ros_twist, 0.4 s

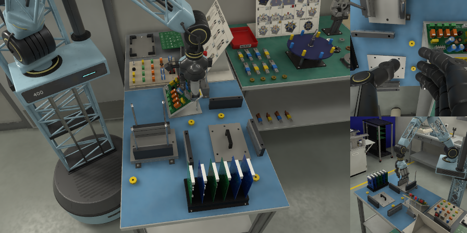R 471 455 247, -8 2 -100, -90 43 8, 34, tips 0 -30 176, 30 28 179, 0 27 178, -30 27 178. Base. Camera 1076 29 928, -58 33 -75, 53 85 -4

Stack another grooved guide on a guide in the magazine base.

twist: {linear: {x: -0.031, y: 0.254, z: -0.101}, angular: {x: 0.00, y: -0.01, z: -0.06}}
gripper: {position: 0.035}
thumb: {thumb_x: 0.000, thumb_y: 0.000, thumb_z: 0.000}
index: {index_x: 0.000, index_y: 0.000, index_z: 0.000}
middle: {middle_x: 0.000, middle_y: 0.000, middle_z: 0.000}
ring: {ring_x: 0.000, ring_y: 0.000, ring_z: 0.000}
cmd_vel: {linear: {x: 0.000, y: 0.000}, angular: {z: 0.000}}
